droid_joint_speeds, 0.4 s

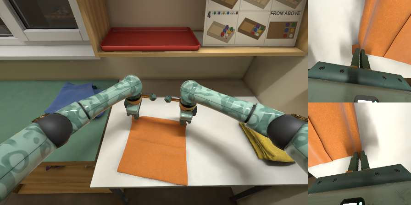R joints 69 24 -77 77 93 -101 1, 543 -140 822, 5 -1 -100, 99 -15 6, 9. L joints 68 10 -67 60 87 -105 -21, 576 88 823, 4 0 -100, -99 14 -4, 5. Torso joints 323. Base. Head 0 46. Camera 153 0 1360, 70 0 -72, 0 -100 0

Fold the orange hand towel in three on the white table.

[0.01, 0.17, -0.04, 0.45, -0.04, -0.07, 0.29, 0.95, -0.05, 0.24, -0.02, 0.58, 0.05, -0.13, 0.37, 0.94, 0.000, 0.000, 0.000, 0.000, 0.00, 0.00]
